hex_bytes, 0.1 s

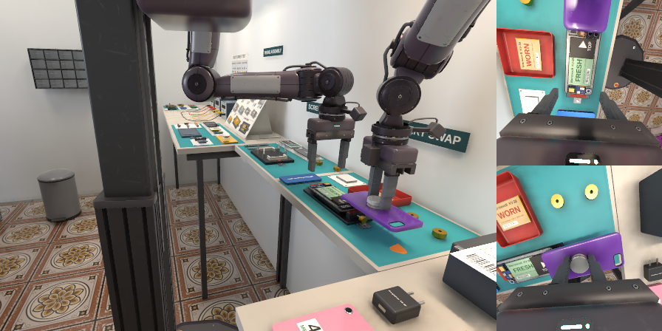R 273 245 535, 0 100 0, 12 0 -99, 34. L 209 229 708, 0 100 0, -95 0 -32, 80. Base. Camera 321, 1 31 95, 100 -2 0

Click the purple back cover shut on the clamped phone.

7BB6CA7FC800800800CD76D8800807800800800464800800800
